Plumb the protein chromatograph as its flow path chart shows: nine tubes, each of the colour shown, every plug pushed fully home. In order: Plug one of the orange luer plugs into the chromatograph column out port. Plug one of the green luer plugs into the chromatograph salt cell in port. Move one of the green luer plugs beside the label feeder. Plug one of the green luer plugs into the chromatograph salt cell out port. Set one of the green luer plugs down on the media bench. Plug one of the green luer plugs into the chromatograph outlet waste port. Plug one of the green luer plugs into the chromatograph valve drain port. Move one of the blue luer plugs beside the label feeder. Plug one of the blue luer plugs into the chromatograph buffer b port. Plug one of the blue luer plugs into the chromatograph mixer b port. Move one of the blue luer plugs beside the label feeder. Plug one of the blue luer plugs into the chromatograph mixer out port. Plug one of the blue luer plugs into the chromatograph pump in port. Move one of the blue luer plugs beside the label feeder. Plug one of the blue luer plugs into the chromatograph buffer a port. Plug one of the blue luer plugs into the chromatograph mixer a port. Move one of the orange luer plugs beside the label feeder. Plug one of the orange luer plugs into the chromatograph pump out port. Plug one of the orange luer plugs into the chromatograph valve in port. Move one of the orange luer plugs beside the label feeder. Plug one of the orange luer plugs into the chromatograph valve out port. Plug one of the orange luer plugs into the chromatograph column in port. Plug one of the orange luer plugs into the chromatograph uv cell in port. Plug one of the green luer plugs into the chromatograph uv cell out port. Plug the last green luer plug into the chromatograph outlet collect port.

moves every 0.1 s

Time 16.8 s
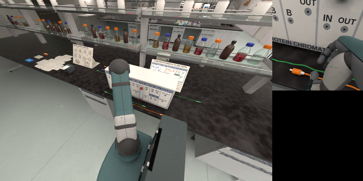C545 R463685405447580529549500587011t517528607i518566607m506543574e482559346 E434546

hold
hold
R495504503500499500500
R489510507500498500500
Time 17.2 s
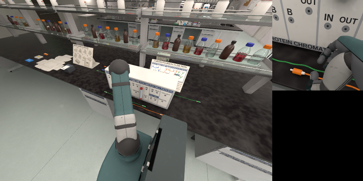C545 R461686406447580529548500588011t517528607i518566607m506543574e481560346 E434546

R484515511500497500500
R482517511500496500500
R483516510500497500500
R486515508500497500500
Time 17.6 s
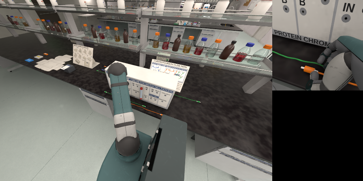C545 R454693411446580526544500590011t517528607i518566607m506543574e477566351 E434546

R491512504
R497508502t500503499i500498500
R500505500t500505500i500496501
R499506499i500496501
